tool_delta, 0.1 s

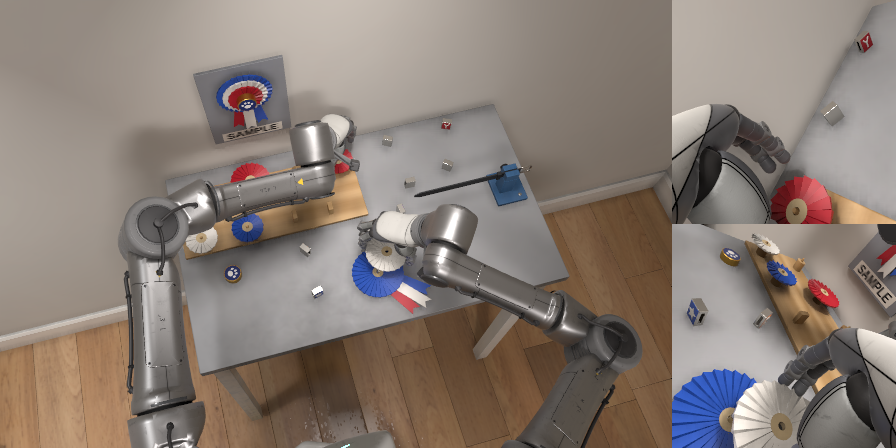R 97 1276 527, -1 100 0, -87 -1 50, 83, tips 11 1 134, 26 101 136, 7 101 135, -11 46 62. L -2 1263 755, 0 100 0, -34 0 -94, 83, tips 10 -1 134, 26 -100 136, 7 -100 135, -11 -44 71. Base. Camera 1328, -1 91 42, 100 1 0

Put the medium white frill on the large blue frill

R524501505500500500485t499508501i499498501m500495500r500500500 L499500515500500500501t500500500i500500500m500500500r500500499 B500500500
